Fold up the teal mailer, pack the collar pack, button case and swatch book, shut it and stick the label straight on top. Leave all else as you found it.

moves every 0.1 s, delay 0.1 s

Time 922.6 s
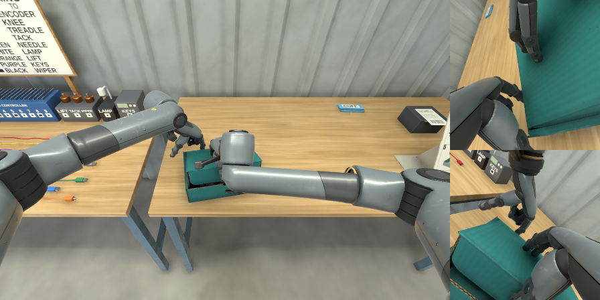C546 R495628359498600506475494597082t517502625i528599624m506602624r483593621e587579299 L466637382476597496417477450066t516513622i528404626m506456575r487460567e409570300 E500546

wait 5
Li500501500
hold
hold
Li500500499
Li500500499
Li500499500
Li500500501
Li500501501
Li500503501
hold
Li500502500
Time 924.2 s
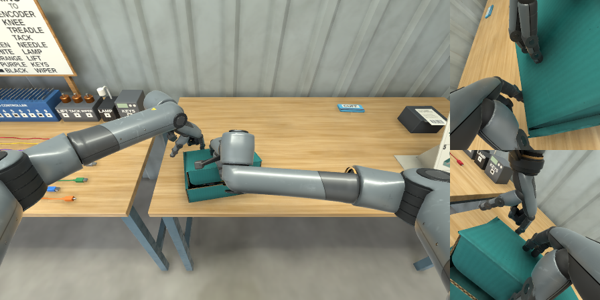C546 R494628359498600506475494597082t517502625i528599624m506602624r483593621e587579299 L466637382476597496417477450066t516513622i528404626m506456575r487460567e409570300 E500546

hold
Li500501500
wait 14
R501510500491500497500
R500513500486500496500
R501518497484500496500
R502522494484500496500
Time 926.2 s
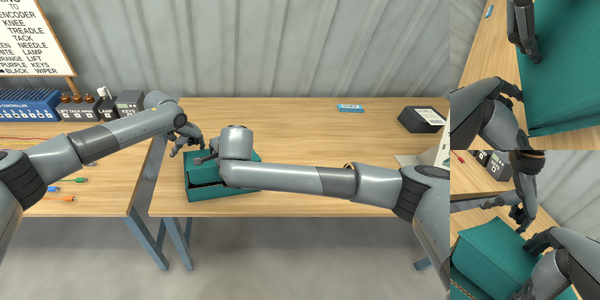C546 R494628360500600502475498597083t517502625i528600624m506602624r483593621e585578301 L466637383476597496417477449067t516513622i528403626m506456575r487460567e409570301 E500546

R502522494486500497500
hold
Rt500519501i499486502m500488502r500502500
Rt500521501i499485502
Rt500522501i499484502r500501500
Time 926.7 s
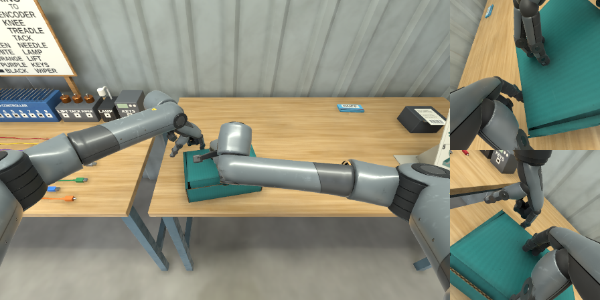C546 R495630358501600494475506597087t517499625i528600624m506605623r483591621e584578301 L466637382476597496417477449066t516513622i528404626m506456575r487460567e409570300 E500546

Rr500498500
Rt500521501i499485502
Rr500499500
Rr500502500 Li500502500
hold
hold
Rt500520501r500498500 Li500502501
hold
hold
Rr500501500
hold
Li500502500
hold
Li500501500
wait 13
Li500502500
hold
hold
Li500502501
Li500503501
Li500502501
hold
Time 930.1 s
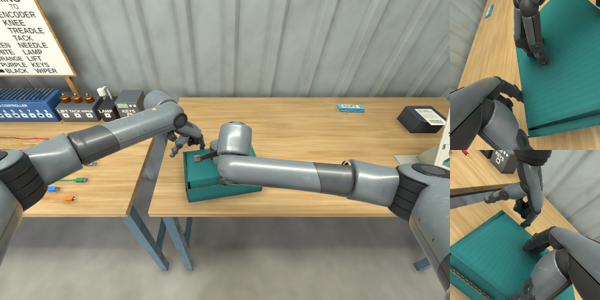C546 R495630358501600494475506597087t517499625i528600624m506605623r483592621e584578301 L466637382476597496417477449066t516513622i528404626m506456575r487460567e409570300 E500546

hold
Li500502500
hold
Li500501500
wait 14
Li500501500
hold
hold
hold
hold
hold
Li500502500
hold
Li500502501
L499499501i500503501
L495489505i500502501
L490477507500500499500
L487470502500499499500i500497500
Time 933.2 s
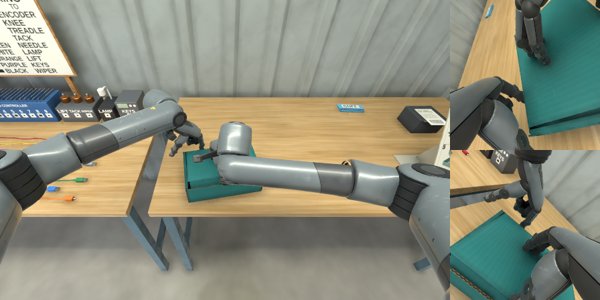C546 R495630358501600494475506597087t517499625i528600624m506605623r483592621e584578301 L465635383476597496417477450065t516513622i528406626m506456575r487460567e408569301 E500546

L487469494i501491498
L491471482i501490497
L495476471e474484484
L501486463
L506495459
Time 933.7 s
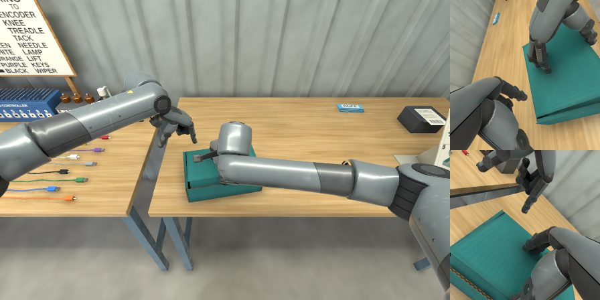C546 R495630358501600494475506597087t517499625i528600624m506605623r483592621e584578301 L460619376477597496417478449069t516513622i529398625m506456575r487460567e398562295 E500546

L508499457
L509499458
L509502460
L508505464
L506512478
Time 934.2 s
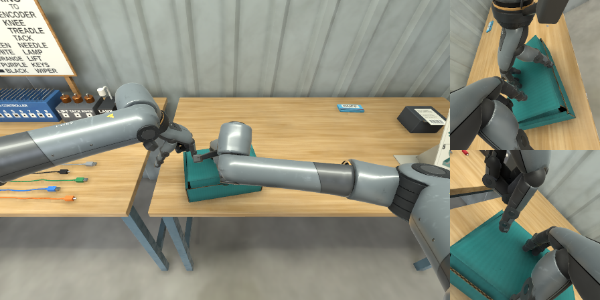C546 R495630358501600494475506597087t517499625i528600624m506605623r483592621e584578301 L465617352477597496417478449069t516513622i529399625m506456575r487460567e387559285 E500546

L503518492
L501519500
L501515501
L500514500
L500513500
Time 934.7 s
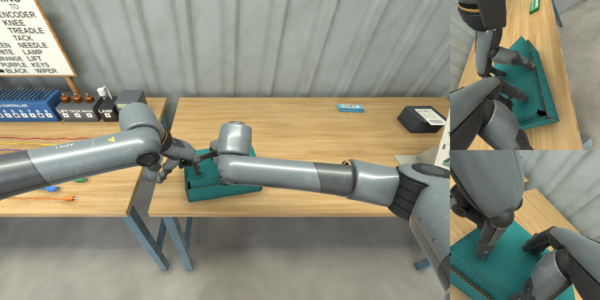C546 R495630358501600494475506597087t517499625i528600624m506605623r483592621e584578301 L467623345477597496417478449069t516513622i529399625m506456575r487460567e386562282 E500546

L500510501i501495498
Rm500492500r500503501
Rt500480498i501512498m500502500r499506500 Li500496499
Ri501515498m500504500
Ri502516497
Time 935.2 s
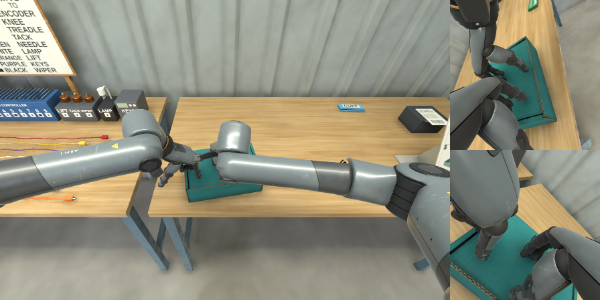C546 R495632357503599489475511596060t517513626i527587626m506593624r483595621e584578301 L467627345477597495417478449069t516513622i529397625m506456575r487460567e386564281 E500546

Ri501507499
R500501501500500500500i500499500m500504500
Ri500496501m500505501
Ri500496501
Rm500504501
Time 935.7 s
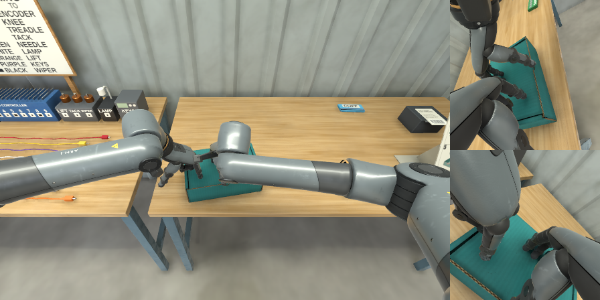C546 R495632356503599489475511596086t517496624i528599624m506597624r483598621e584578301 L467627345477597495417478449071t516512622i529395624m506456575r487460567e386564281 E500546

Ri500499500
hold
hold
Rm500504500
hold
hold
hold
Rm500504499
L499501500
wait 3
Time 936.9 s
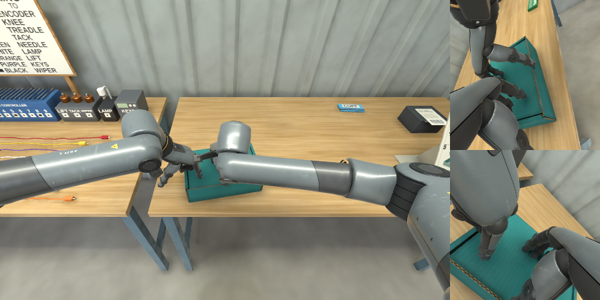C546 R495632356503599489475512596086t517496624i528597625m506599624r483598621e584578301 L467627344477597495417478449071t516512622i529395624m506456575r487460567e386564281 E500546

R500501501
Rm500502501
hold
Rm500501501
hold
hold
hold
hold
Rm500501500
hold
hold
hold
hold
Rm500501500
hold
hold
hold
hold
Rm500500499
Rm500500499
Rm500499500
Rm500500501
hold
Rm500500501
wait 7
Rm500499501
hold
hold
hold
hold
hold
Rm500500499
hold
hold
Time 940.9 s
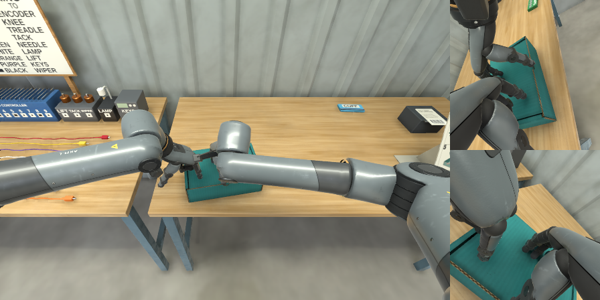C546 R495632357503599489475511596085t517496624i528597625m506598625r483598621e584578301 L467627344477597495417478449071t516512622i529395624m506456575r487460567e386564281 E500546

hold
hold
Rm500499501
hold
hold
hold
hold
hold
hold
hold
hold
hold
hold
hold
hold
hold
hold
hold
Rm500499501
hold
hold
hold
hold
Rm500499500
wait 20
Rm500500499
hold
hold
hold
Rm500499501
hold
hold
Rm500499501
hold
hold
hold
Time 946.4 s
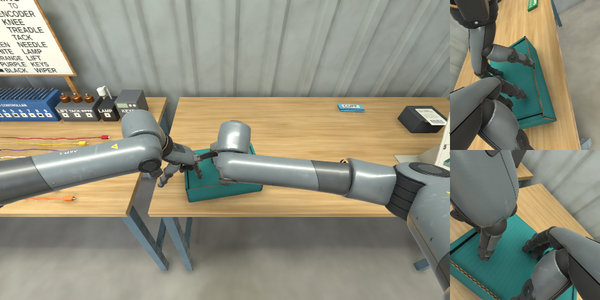C546 R495632357503599489475511596085t517496624i528597625m506598625r483598621e584578301 L467627344477597495417478449071t517512622i529395624m506456575r487460567e386564281 E500546

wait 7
R501499500 L500497500
R501487500 L500486500
R503472500 L499473501
R514465500503501500500 L494468502502496499500
R528465500506503501500m500501500 L488470502504491497500
R538467500507504501500 L483474504506488496500
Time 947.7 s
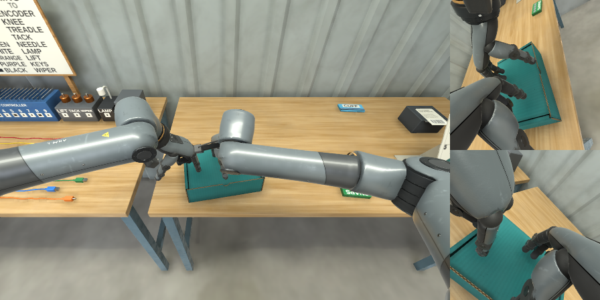C546 R498622356503599490476510596085t517496624i528597625m506597625r483598621e587574301 L465618345478597496418479447071t517512622i529395624m506456575r487460567e385559280 E500546

R542469500508504501500e537482480 L481476506507486495500
R544470501508503501500 L479477507508485494500
R544471502508503501500 L478477507508485494500
R544471501508504500500 L479477506508485494500
R544470501509504500500 L479477506508485494500
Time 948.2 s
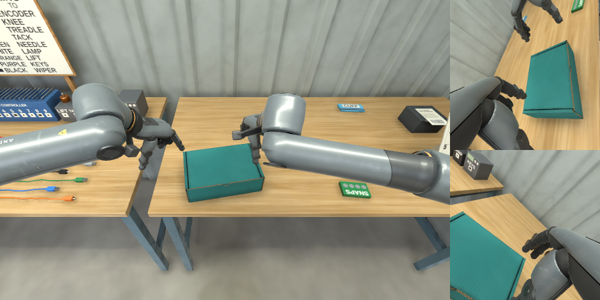C546 R522604358500600507483493598085t517496624i528597625m506598625r483598621e610563286 L454603349488599506436497423071t517512622i529395624m506456575r487460567e376549265 E500546

R544470501509504501500 L479477506507486494500
R544471501508504501500e525473464 L479477507507486494500
R544471501508504501500e522470463 L479477507508485495500
R544470501508504501500e519467459 L479477506508485495500
R543471501508504501500e513464459 L479477506508485494500
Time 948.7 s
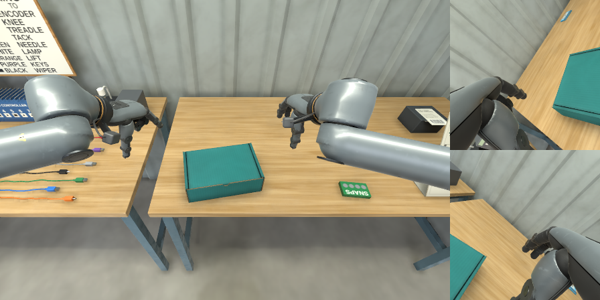C546 R544589359499598522490478597085t517496624i528597625m506598625r483598621e621552270 L443592353495598517458513410071t517512622i529395624m506456575r487460567e374542255 E500546

R543471501509504501500 L479477506508485494500
R544470501509504501500 L479478507508485494500
R541473501508504501500 L480477507508485494500
R524484501 L480478506508485494500
R508495501501501500500 L481479506507487495500
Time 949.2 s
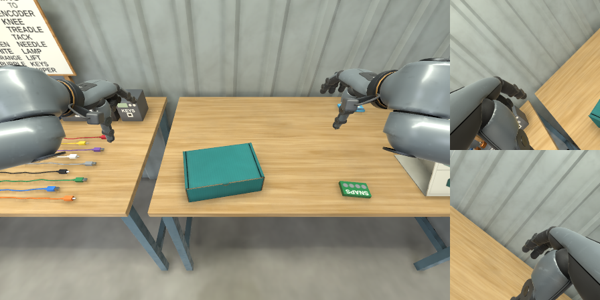C546 R569572361499592538498462592085t517496624i528597625m506598625r483598621e624529246 L431577357500595532490532406071t517512622i529395624m506456575r487460567e375530245 E500546

L488488505504492497500
hold
hold
hold
hold
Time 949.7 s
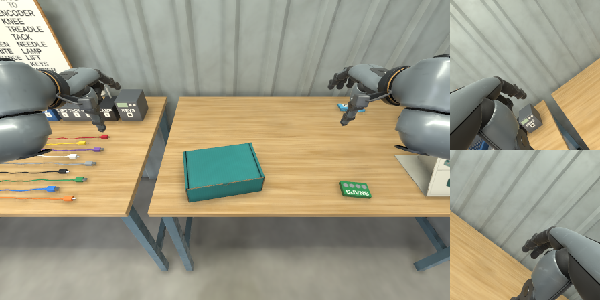C546 R570571361499592538498462592085t517496624i528597625m506598625r483598621e624529246 L427572359500593537501537407071t517512622i529395624m506456575r487460567e376528243 E500546

hold
R500500500
hold
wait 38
Le498506501
L501500500
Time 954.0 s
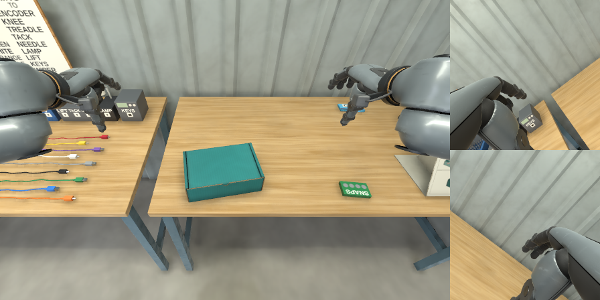C546 R570571361499592538499462592085t517496624i528597625m506598625r483598621e624529246 L427572359500593537501537407071t517512622i529395624m506456575r487460567e375528243 E500546

Le494521503
Le492531504
Le492540505
L499499500e494544506
Le497548509
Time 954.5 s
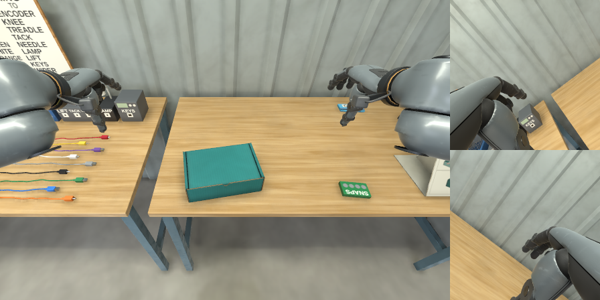C546 R570572361499592538499462592085t517496624i528597625m506598625r483598621e624529246 L427573359500593537501537407071t517512622i529395624m506456575r487460567e373541245 E500546

Le501550510
Le505548511
L500500500e509547512
Le513547513
L499500500e517546513
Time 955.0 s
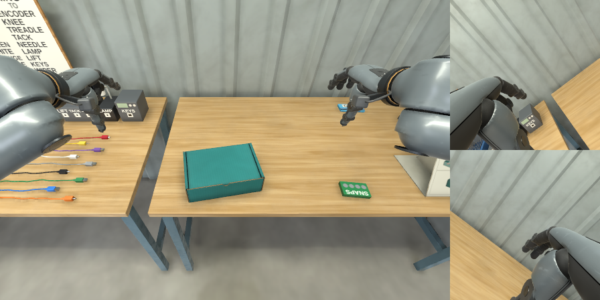C546 R570572361499592538499462592085t517496624i528597625m506598625r483598621e624529246 L427573359500593537501537407071t516512622i529395624m506456575r487460567e376572251 E500546

Le521544514
L500500500501499500500e525542515
L500500500e527539515
Le530536516
L499500500e534533517
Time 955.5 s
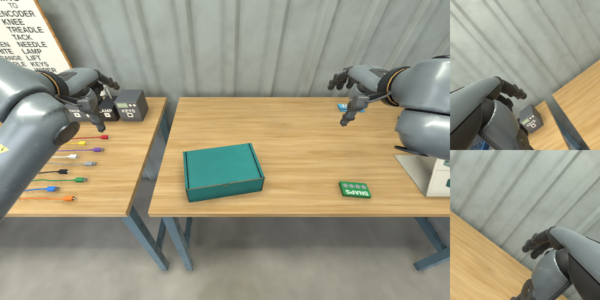C546 R570572361499592538499462592085t517496624i528597625m506598625r483598621e624529246 L427573359500593538501538407071t516512622i529395624m506456575r487460567e389595259 E500546

Le536530516
Le531521513
hold
hold
hold
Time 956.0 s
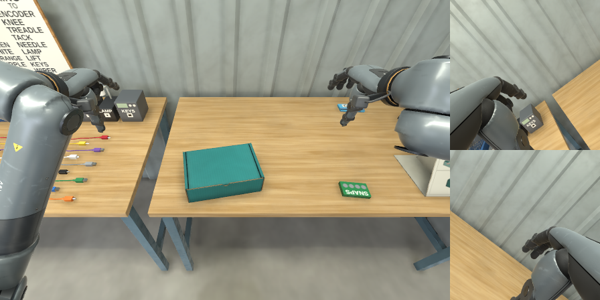C546 R570572361499592538499462592085t517496624i528597625m506598625r483598621e624529246 L427573359500593538501538407071t517512622i529395624m506456575r487460567e401605264 E500546

hold
hold
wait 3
B500500499
B500500492
B500500482
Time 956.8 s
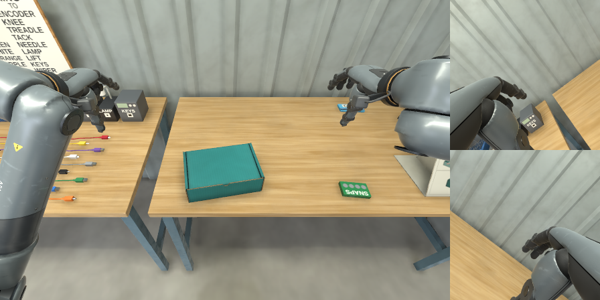C546 R570572361499592538499462592085t517496624i528597625m506598625r483598621e624529246 L427573359500593538501538407071t517512622i529395624m506456575r487460567e401604264 E500546

B500500470
R502500499 L502499500 B500500460
B500500451
R502500499 L501500500 B500500443
L501500500 B500500436
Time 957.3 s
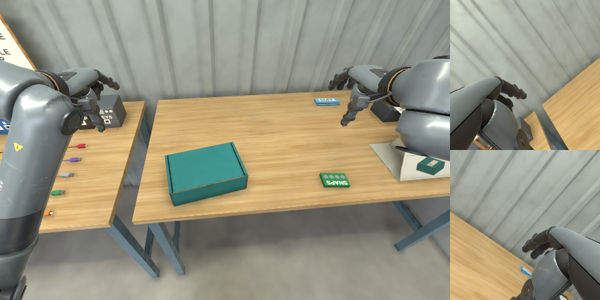C546 R570572361499592538499462592085t517496624i528597625m506598625r483598621e624529245 L427573359500593538501538407071t516512622i529395624m506456575r487460567e401604264 E500546

L501500500 B500500430
B500500426
B500500422
B500500420
B500500420
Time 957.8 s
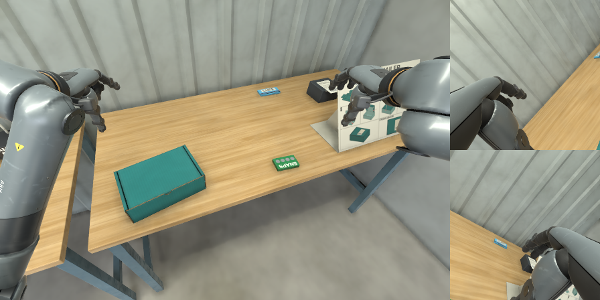C546 R570572361499592538499462592085t517496624i528597625m506598625r483598621e624528245 L427573359500593538501538407071t516512622i529395624m506456575r487460567e401604264 E500546

B500500421
R500500499 L500500500 B500500423
B500500427
B500500432
B500500440
